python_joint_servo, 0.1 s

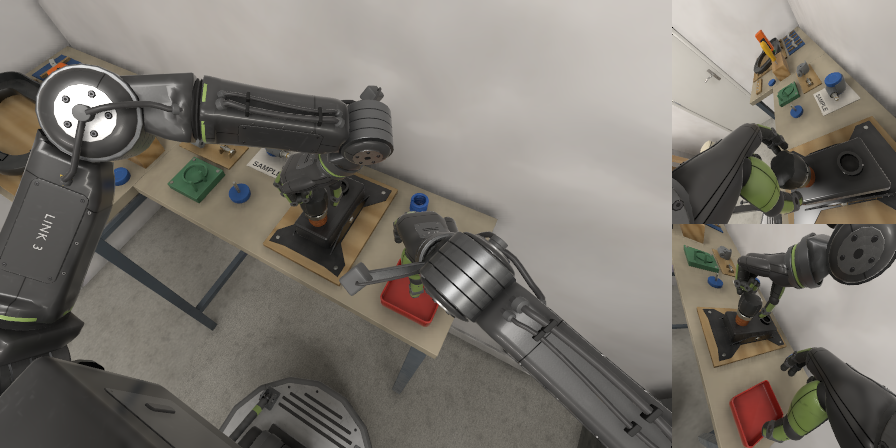R joints 107 52 -91 123 82 -66 41, 435 -115 156, 1 0 -100, 82 57 0, 76, tips 15 1 125, 24 93 126, 6 92 125, -10 40 66, -21 39 59. L joints 123 1 -127 75 120 -105 158, 481 93 140, 0 0 -100, 22 -98 0, 63, tips 14 -8 124, 23 -87 126, 6 -87 125, -10 -41 61, -22 -40 55. Torso joints 350. Base. Camera 199 -170 664, 41 32 -85, 50 -86 -8
right.servo_j([1.873, 0.900, -1.581, 2.139, 1.435, -1.149, 0.715])
right.gripper.move(0.076)
right.move_thumb(0.015, 0.001, 0.125)
right.move_index(0.024, 0.093, 0.126)
right.move_middle(0.006, 0.092, 0.125)
right.move_ring(-0.010, 0.040, 0.066)
right.move_little(-0.021, 0.039, 0.059)
left.servo_j([2.153, 0.018, -2.216, 1.310, 2.099, -1.825, 2.754])
left.gripper.move(0.063)
left.move_thumb(0.014, -0.008, 0.124)
left.move_index(0.023, -0.087, 0.126)
left.move_middle(0.006, -0.087, 0.125)
left.move_ring(-0.010, -0.041, 0.061)
left.move_little(-0.022, -0.040, 0.055)
torso.move(0.350)
base.move(0.000, 0.000, 0.000)

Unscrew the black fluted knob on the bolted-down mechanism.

right.servo_j([1.873, 0.898, -1.581, 2.138, 1.435, -1.150, 0.716])
left.servo_j([2.206, 0.117, -2.150, 1.571, 1.845, -1.678, 2.473])
left.gripper.move(0.062)
left.move_thumb(0.015, -0.008, 0.124)
left.move_index(0.023, -0.085, 0.126)
left.move_middle(0.007, -0.086, 0.125)
left.move_ring(-0.010, -0.039, 0.064)
left.move_little(-0.021, -0.038, 0.058)
